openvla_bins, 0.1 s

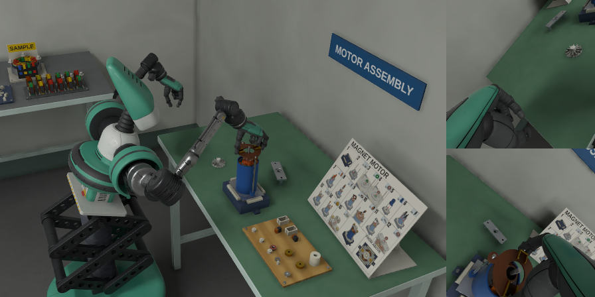R 94 -1 1723, -4 84 54, 91 -20 37, 83, tips 15 -2 125, 24 97 127, 6 96 125, -10 42 56, -22 42 51. L -220 -199 2144, -4 84 54, -100 -2 -4, 8, tips 15 -31 124, 15 -63 126, 7 -44 74, -10 -40 66, -22 -39 59. Base. Camera 1161, 3 -84 -54

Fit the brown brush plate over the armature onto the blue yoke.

127 131 129 128 128 128 181 128 128 128 128 128 128 128 128 128 128 128 128 128 128 128 128 128 128 128 128 128 19 128 128 128 128 128 128 128 128 128 128 128 128 128 128 128 128 128 128
